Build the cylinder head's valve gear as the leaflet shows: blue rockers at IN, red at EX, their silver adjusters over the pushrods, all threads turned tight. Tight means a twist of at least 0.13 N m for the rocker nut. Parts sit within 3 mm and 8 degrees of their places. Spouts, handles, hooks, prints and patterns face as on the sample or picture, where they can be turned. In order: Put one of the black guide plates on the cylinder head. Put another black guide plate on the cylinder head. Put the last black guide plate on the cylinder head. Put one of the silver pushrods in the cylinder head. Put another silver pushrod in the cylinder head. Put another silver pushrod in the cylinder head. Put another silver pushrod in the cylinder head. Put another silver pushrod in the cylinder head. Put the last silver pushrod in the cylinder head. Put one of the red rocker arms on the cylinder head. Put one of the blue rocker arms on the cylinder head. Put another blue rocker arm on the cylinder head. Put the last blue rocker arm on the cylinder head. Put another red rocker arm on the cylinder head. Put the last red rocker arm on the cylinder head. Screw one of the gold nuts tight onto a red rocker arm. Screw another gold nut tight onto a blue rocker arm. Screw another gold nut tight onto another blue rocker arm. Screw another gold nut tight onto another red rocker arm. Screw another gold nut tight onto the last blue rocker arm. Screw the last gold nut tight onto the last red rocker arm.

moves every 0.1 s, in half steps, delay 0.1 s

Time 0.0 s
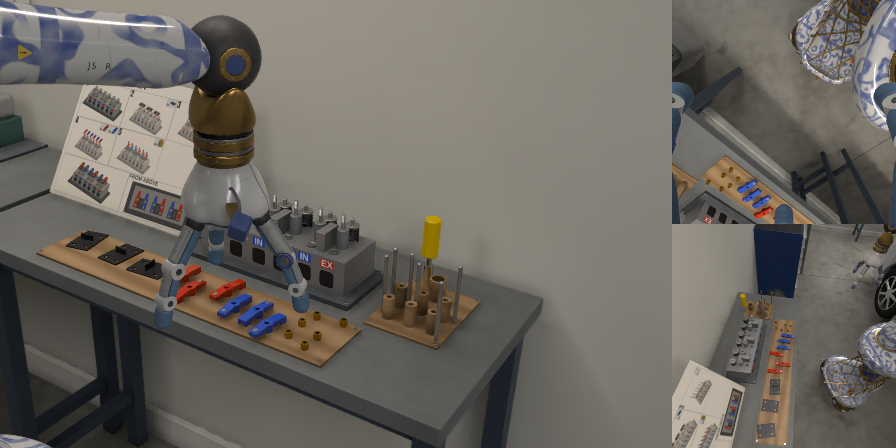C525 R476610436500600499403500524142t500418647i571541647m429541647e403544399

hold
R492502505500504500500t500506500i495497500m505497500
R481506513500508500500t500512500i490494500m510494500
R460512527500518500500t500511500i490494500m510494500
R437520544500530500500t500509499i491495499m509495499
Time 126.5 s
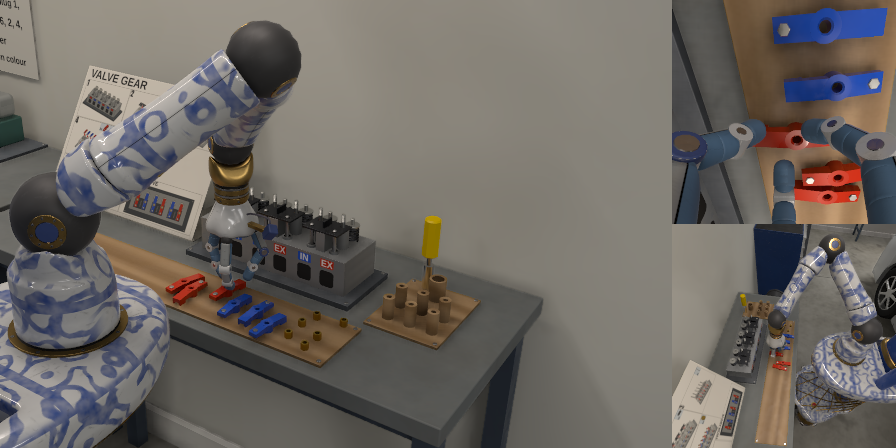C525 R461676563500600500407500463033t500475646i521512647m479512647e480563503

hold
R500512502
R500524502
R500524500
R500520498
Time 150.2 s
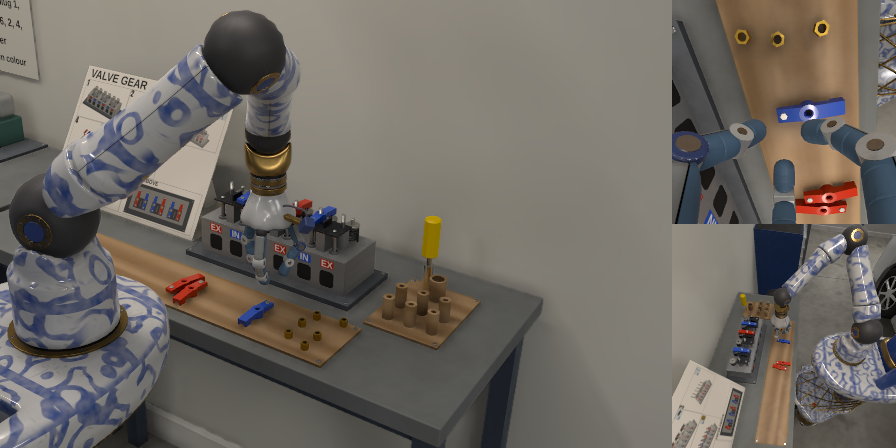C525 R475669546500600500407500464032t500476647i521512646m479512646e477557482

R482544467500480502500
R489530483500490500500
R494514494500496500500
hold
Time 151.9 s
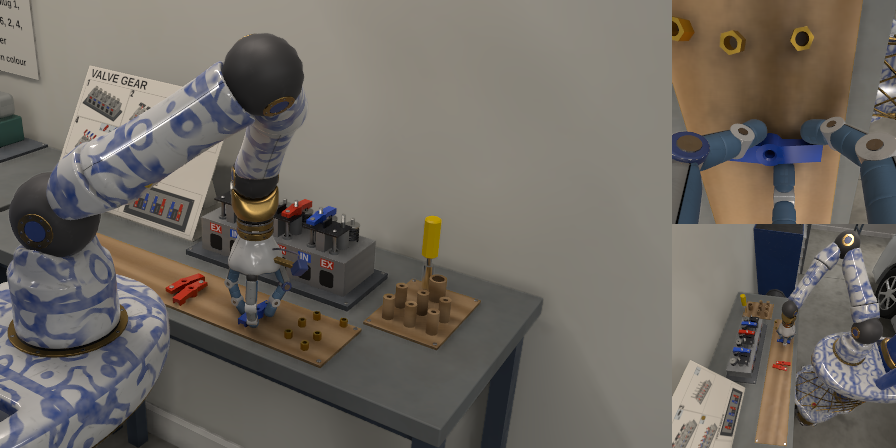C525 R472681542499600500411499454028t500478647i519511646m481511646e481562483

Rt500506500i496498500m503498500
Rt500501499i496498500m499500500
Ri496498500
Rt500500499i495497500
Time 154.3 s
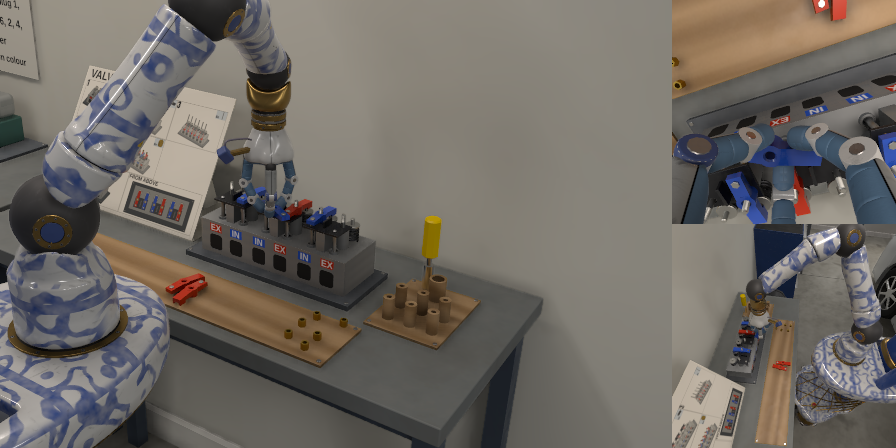C525 R476646580499600499504501600018t500483646i511506646m481511647e461546510

R505476571502610498500e482510557
R505482569502606498500e484514555
R506492557500588498500e488516549
R503500546500572498500e491516539
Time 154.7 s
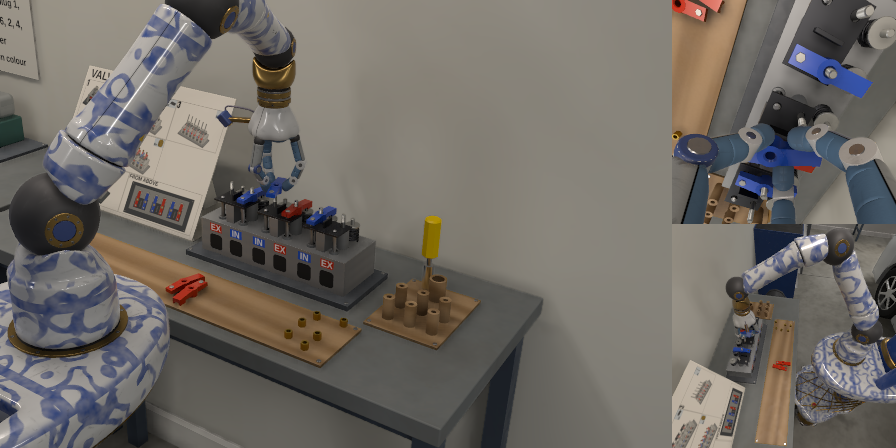C525 R477642595500600498573501569018t500483646i511506646m480511647e457550523

R502510530502548500500
R501512514502526500500
R502508504
hold
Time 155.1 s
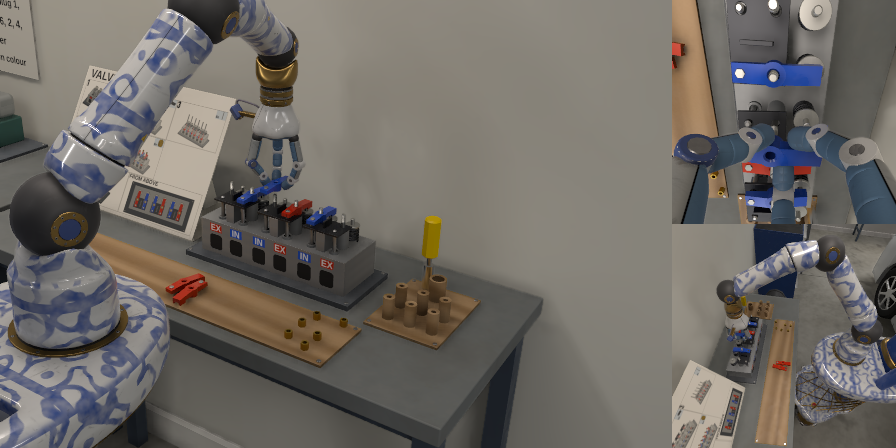C525 R478644599500600499587501549018t500483646i510506646m480511647e457552527

hold
hold
R498502502498496498500
R498506502494492498500
R496508502492490497500
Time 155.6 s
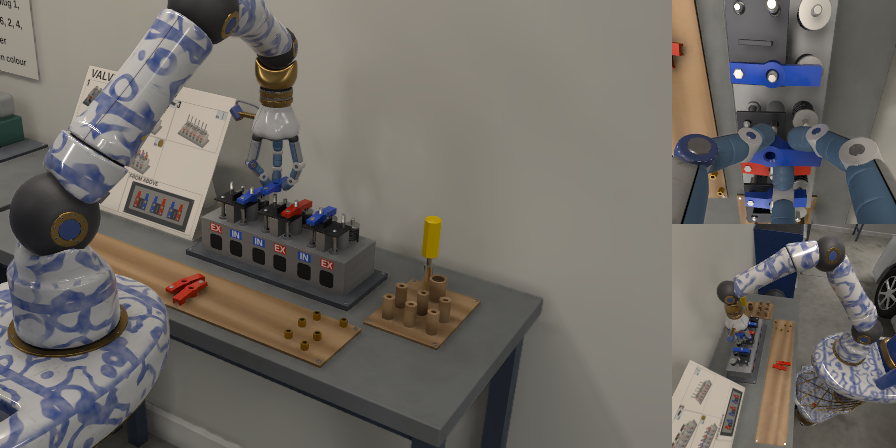C525 R477645599501600498586500551018t500483646i510506646m480511647e457553528

R498506502494492498500
R500508500
R500512500
R500516500
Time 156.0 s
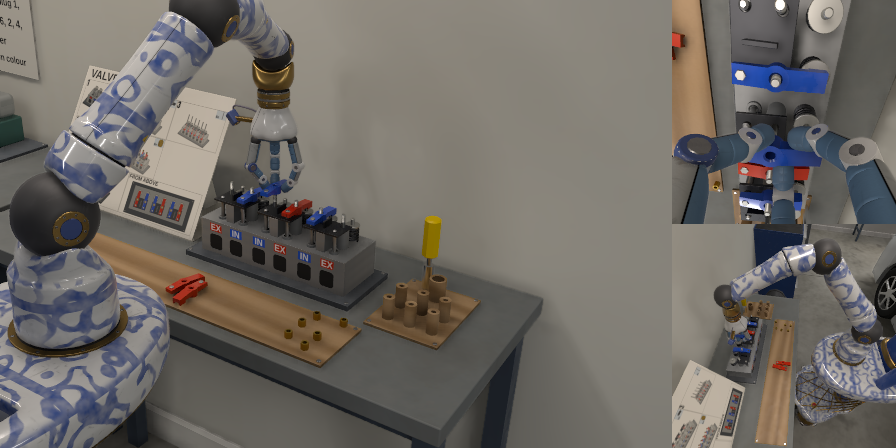C525 R477647599502600494584501555018t500483646i510506646m480511647e457554530

R500518500
R500520500i498500499m506497497
R500520498
R500516500
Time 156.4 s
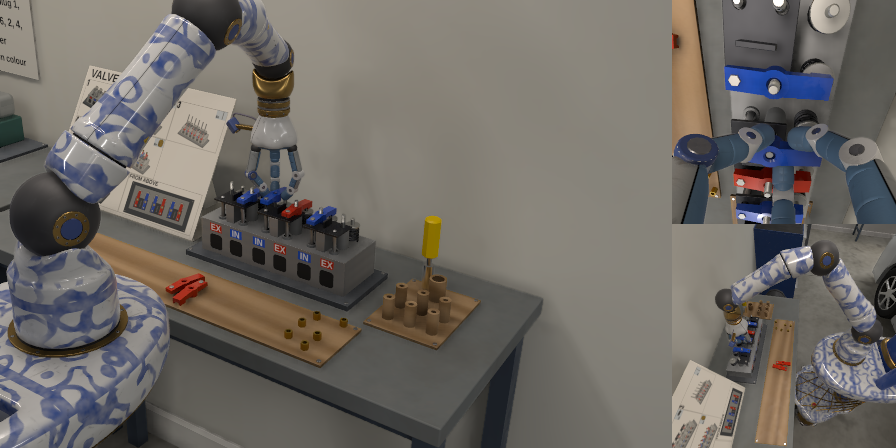C525 R477651599502600494584501555018t500483646i511506646m480511647e458556531

R500510500
R500506500
hold
hold
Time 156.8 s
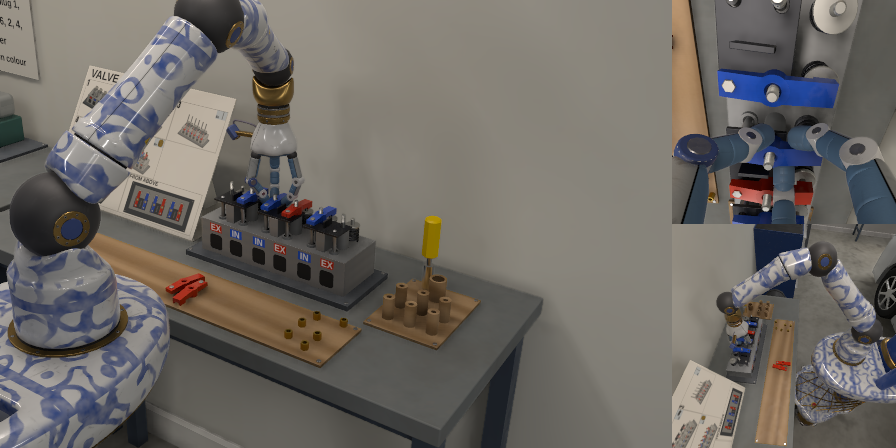C525 R477653599502600495584501555018t500483646i511506646m481511646e458556531

Rt500502499m504497498
Rt500501500i499500500m502499500
R500498500t500499500i501500500m499500500
Rt500498500i501501500m499501500
Rt500498500i502501500m499501500
Rt500497500i503502500m498501500
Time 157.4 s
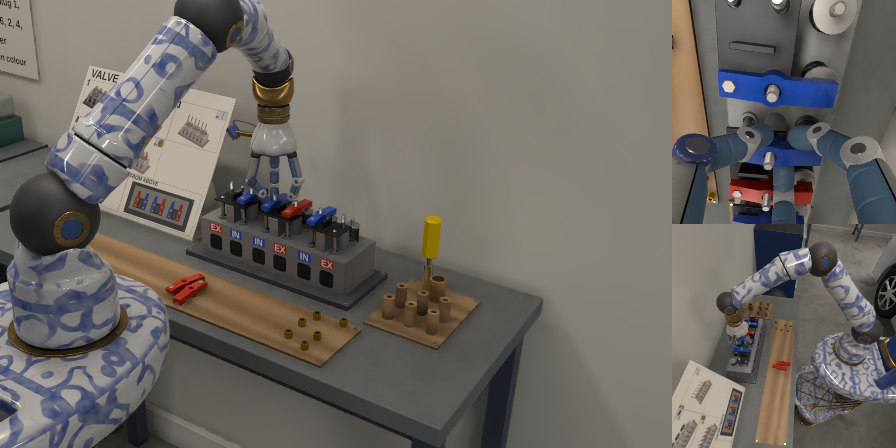C525 R477653599502600495584501555021t500481646i512506646m479512647e458556531

Rt500496500i504503500m497502500
Rt500496500i506504500
Ri507504501m499500500
Rt500498500m501499500
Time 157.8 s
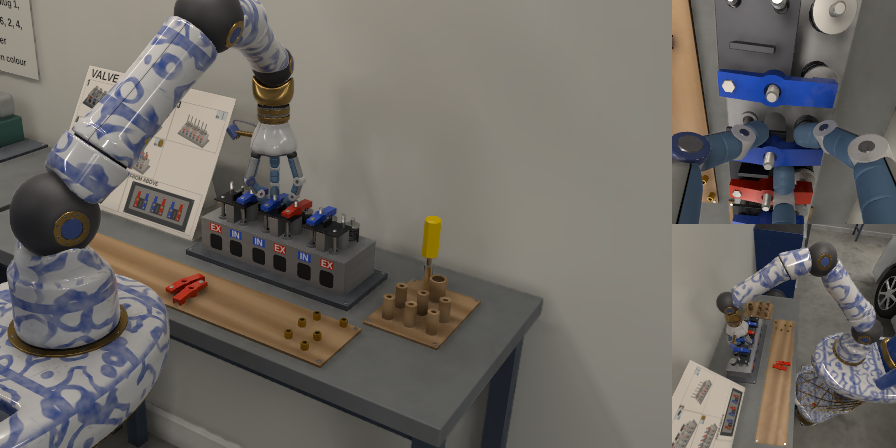C525 R477653599502600495584501555031t500477646i518510646m476514647e458556531

Ri503502501m503499500
Rm502499500
R500496500
R500484500
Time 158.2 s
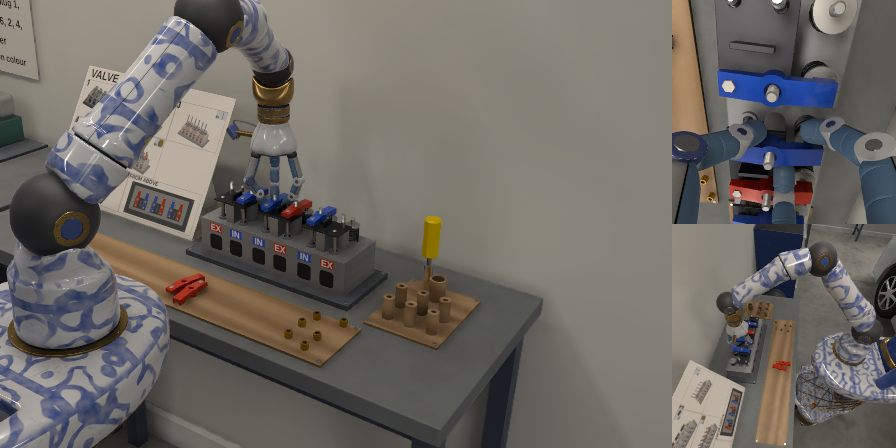C525 R477653599502600495584501555032t500476646i520511647m479512647e458556531

R496468498
R487450489500502500500
R471442480500504500500
R445470462502508500500
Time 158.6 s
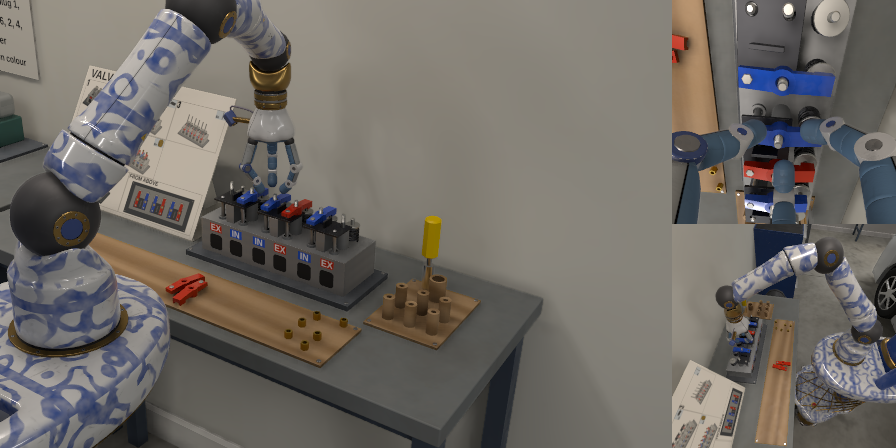C525 R474643597502600495585501553032t500476646i521512647m479512647e454550527

R422506446502512500500
R416532440502514502500e465464463
R418550442502514502500e472474474
R420564444502514502500
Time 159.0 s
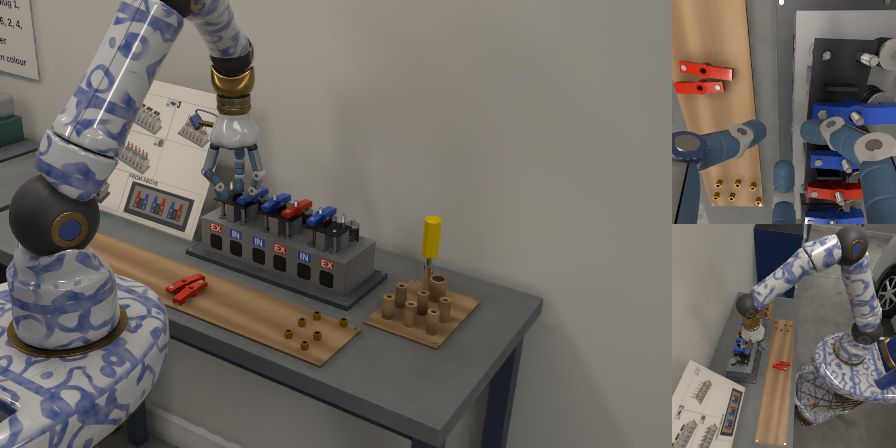C525 R456649585502600497590500544032t500476646i521512647m479512647e446541519

R424570446502512502500
R427576449502510502500
R435576453502510502500
R449570462502508502500
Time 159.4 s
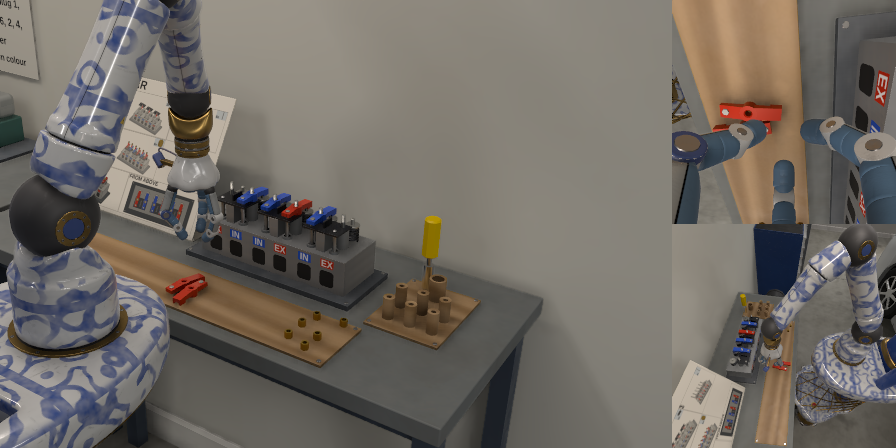C525 R440665574501600499593500536032t500476646i521512647m479512647e441541522

R462558473502506502500
R477540484
R490526493
R498512498
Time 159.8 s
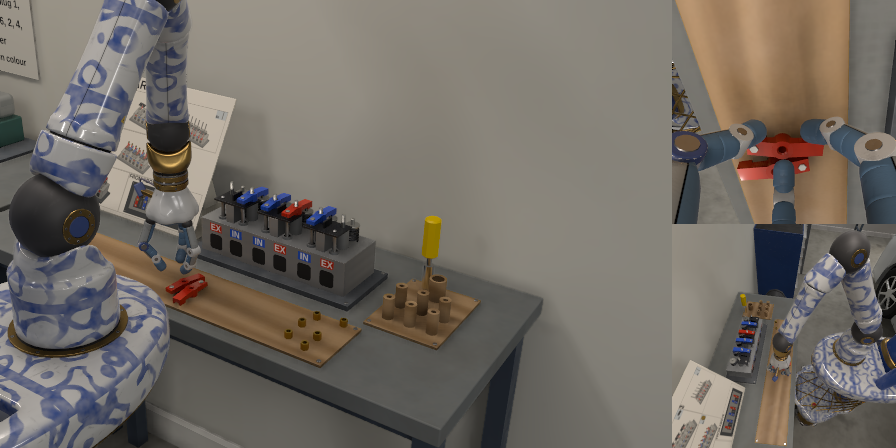C525 R434675570500600499594500534032t500476646i521512647m479512647e440543528

hold
hold
R500508500500502500500
R500516502
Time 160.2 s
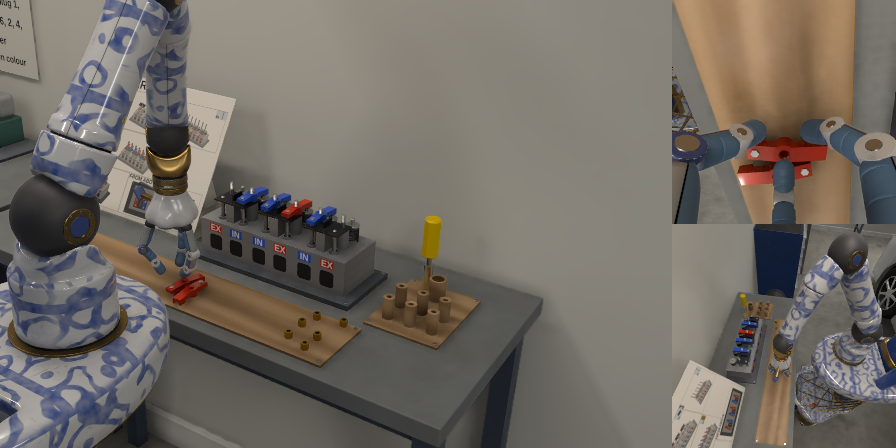C525 R434676570500600499594500533032t500476646i521512647m479512647e440544529

R500514502
R500510500
hold
hold
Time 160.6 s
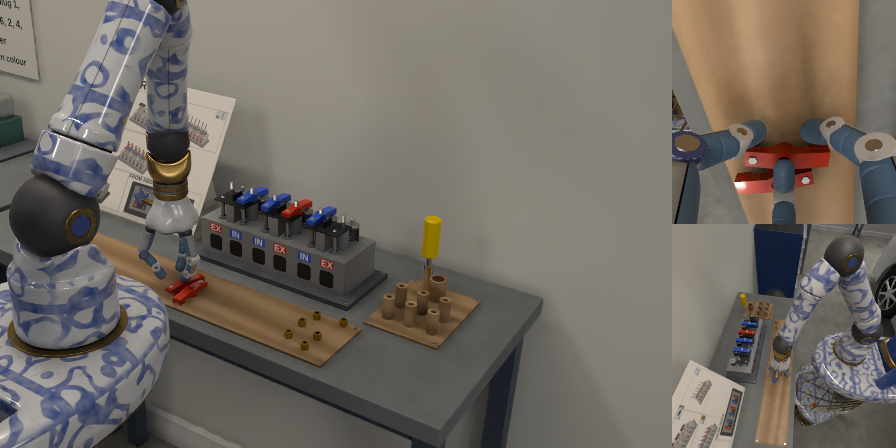C525 R434678570500600499594500533031t500476646i521512647m480512646e440545530

R498504502
R496504504
R492504505m498501502
R487504507
